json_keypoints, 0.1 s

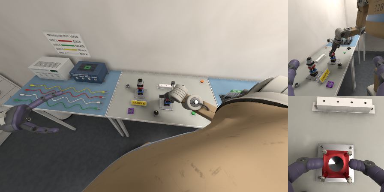R 327 -380 84, 40 -29 -87, -59 -81 0, 38, tips 0 -28 130, 0 27 130. L 375 159 332, -23 -97 -7, -96 23 -12, 126, tips 0 75 146, 0 -74 147. Base. Camera 78 -36 646, 50 -29 -81, -50 -87 0
{"right": {"points": [278.2, -344.3, 187.8, 343.8, -356.1, 83.9, 309.2, -403.1, 83.8], "thumb": [0.0, -27.6, 130.1], "index": [0.0, 27.3, 130.4]}, "left": {"points": [402.9, 275.6, 340.6, 305.0, 176.2, 323.5, 446.0, 141.9, 341.0], "thumb": [0.0, 74.6, 146.0], "index": [0.0, -74.1, 146.5]}, "base": [0.0, 0.0, 0.000]}

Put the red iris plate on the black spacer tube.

{"right": {"points": [278.0, -344.6, 189.7, 343.0, -357.1, 85.7, 309.5, -402.7, 85.6], "thumb": [0.0, -27.6, 129.1], "index": [0.0, 26.3, 130.4]}, "left": {"points": [403.0, 275.5, 340.6, 305.2, 176.1, 323.6, 446.2, 141.8, 340.9]}}
